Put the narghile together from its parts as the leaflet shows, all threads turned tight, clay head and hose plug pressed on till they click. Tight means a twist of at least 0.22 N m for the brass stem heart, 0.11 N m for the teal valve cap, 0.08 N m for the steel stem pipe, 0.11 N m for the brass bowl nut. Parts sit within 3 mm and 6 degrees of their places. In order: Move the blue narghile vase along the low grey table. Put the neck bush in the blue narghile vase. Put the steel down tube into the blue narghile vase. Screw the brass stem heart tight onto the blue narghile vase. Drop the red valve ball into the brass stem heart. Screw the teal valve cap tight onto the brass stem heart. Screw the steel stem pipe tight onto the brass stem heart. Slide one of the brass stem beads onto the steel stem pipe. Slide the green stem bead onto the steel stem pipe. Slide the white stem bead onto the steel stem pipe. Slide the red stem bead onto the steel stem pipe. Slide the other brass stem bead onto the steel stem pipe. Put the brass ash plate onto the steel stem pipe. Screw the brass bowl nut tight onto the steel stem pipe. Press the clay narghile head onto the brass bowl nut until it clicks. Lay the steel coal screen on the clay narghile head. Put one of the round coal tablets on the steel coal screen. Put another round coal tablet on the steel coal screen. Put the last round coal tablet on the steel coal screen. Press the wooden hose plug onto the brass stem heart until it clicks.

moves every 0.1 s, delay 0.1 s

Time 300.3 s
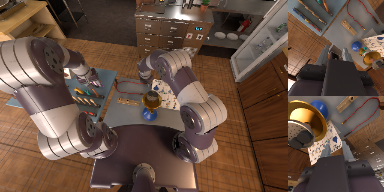C561 R508668368509597520420495559039e525565309 L426639342496599513594500534045e448538283

R500507502501483495500
R501503500500491498500
R501500500
hold
hold
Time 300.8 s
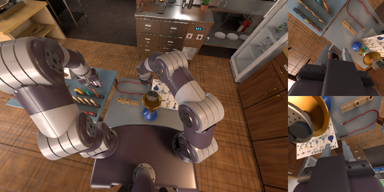C561 R508670369510597523408500539039e523567311 L426639342496599513594500534045e448538283

hold
B505495505
B514486512
B523476520
B531467527
B537461533
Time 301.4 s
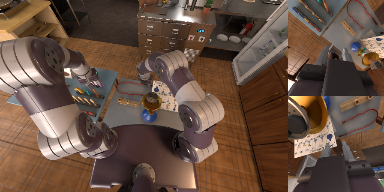C561 R509670370511597524408500540039e526567313 L428638342496599514594499533045e450538285

R503501502 B540458536
B541457537
B540458536
B537461533
B530469527
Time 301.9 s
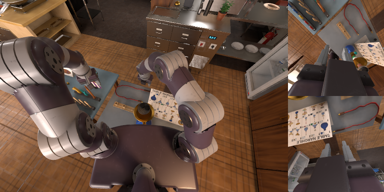C561 R508671369510597523408500540039e523567311 L426639342496599513594500534045e447538283

B522476520
B513486511
hold
hold
hold
